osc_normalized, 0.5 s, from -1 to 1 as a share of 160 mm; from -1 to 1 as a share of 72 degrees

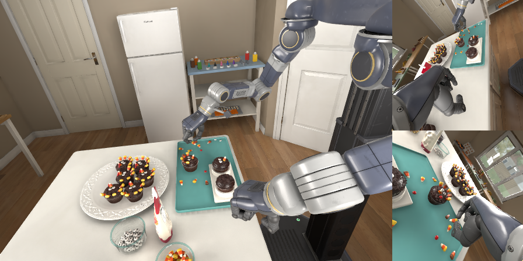R 526 -104 64, 21 -8 -97, 84 53 14, 1, tips 17 34 107, 19 56 108, 7 44 65, -10 43 58, -22 41 52. L 388 349 148, -1 -1 -100, -58 82 0, 15, tips 17 -24 106, 18 -65 107, 6 -44 74, -10 -40 65, -21 -39 59. Base. Camera 495 651 575, 1 -86 -52, -99 5 -10

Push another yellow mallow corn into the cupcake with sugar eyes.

[-0.206, 0.581, 0.143, -0.118, -0.276, 0.331, 1.00, 0.000, 0.000, 0.000, 0.000, 0.000, 0.000, 0.000, 0.000, 0.000, 0.000, 0.000, 0.000, 0.000, 0.000, 0.000, 0.000, 0.000, 0.000, 0.000, 0.000, 0.000, 0.80, 0.001, -0.031, -0.001, 0.000, -0.002, -0.006, 0.006, -0.005, 0.002, 0.005, 0.000, -0.003, 0.000, 0.000, 0.002, 0.000, 0.000, 0.000]
